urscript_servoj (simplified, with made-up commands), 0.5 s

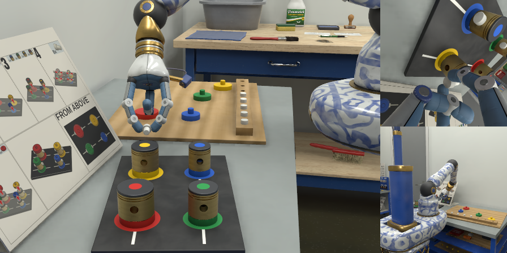R joints 4 54 30 81 16 48 -98, 562 283 86, -11 58 -81, -16 79 59, 25, tips 0 29 102, 14 8 147, -15 8 148. Torso joints 578. Base. Camera 314 1125 399, 18 -92 -34, -98 -19 0
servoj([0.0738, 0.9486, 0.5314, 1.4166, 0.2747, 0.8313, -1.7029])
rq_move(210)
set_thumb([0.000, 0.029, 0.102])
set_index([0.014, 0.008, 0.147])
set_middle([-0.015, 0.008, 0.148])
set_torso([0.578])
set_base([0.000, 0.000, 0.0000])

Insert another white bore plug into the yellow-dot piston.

servoj([0.0741, 1.0084, 0.5308, 1.4187, 0.2764, 0.7793, -1.7198])
rq_move(237)
set_index([0.007, 0.006, 0.144])
set_middle([-0.008, 0.007, 0.145])
